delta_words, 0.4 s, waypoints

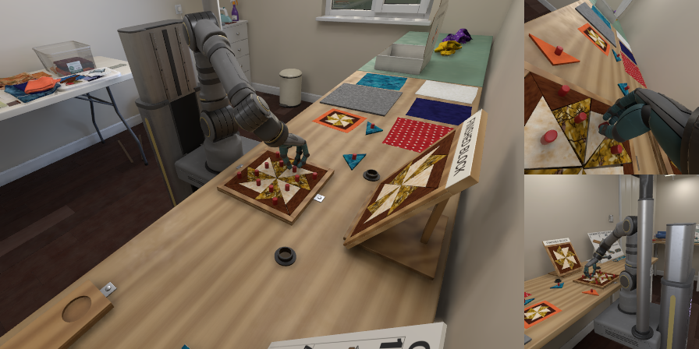R 66 425 601, 6 100 2, 90 -6 43, 9, tips 12 28 105, 18 48 105, 3 51 106. Base. Camera 462, -3 60 80, 100 5 0

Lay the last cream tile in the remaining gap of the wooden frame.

R left 4 up 84 near 2 open 22t500489500i500513500m500510500 B500500500
